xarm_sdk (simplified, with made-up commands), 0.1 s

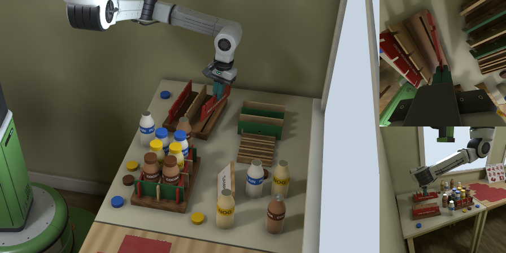R 709 181 937, -12 -3 -99, 86 -50 -9, 5. Base. Camera 627 -1355 2029, -1 78 -63, 100 1 0
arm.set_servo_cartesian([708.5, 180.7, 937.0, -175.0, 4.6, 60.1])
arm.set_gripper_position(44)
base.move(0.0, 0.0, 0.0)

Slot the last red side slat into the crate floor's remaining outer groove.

arm.set_servo_cartesian([696.6, 200.3, 921.2, -174.0, 4.3, 67.1])
arm.set_gripper_position(0)
